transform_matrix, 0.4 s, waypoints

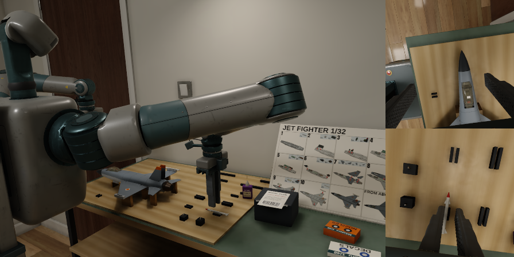R 484 -293 853, 0 1 -100, 100 -1 0, 20. L 454 298 991, 0 0 -100, 100 0 0, 128. Base. Camera -350 -816 1315, 80 57 -20, 57 -82 -6
right matrix: 0.010 1.000 -0.001 0.484 1.000 -0.010 0.008 -0.293 0.008 -0.001 -1.000 0.853; gripper: 0.020
left matrix: -0.001 1.000 0.001 0.454 1.000 0.001 0.005 0.298 0.005 0.001 -1.000 0.991; gripper: 0.128
base: 0.000 0.000 0.000

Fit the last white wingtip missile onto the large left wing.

right matrix: 0.009 1.000 -0.001 0.476 1.000 -0.009 0.008 -0.307 0.008 -0.002 -1.000 0.849
left matrix: -0.002 1.000 0.000 0.454 1.000 0.002 0.004 0.299 0.004 0.000 -1.000 0.991
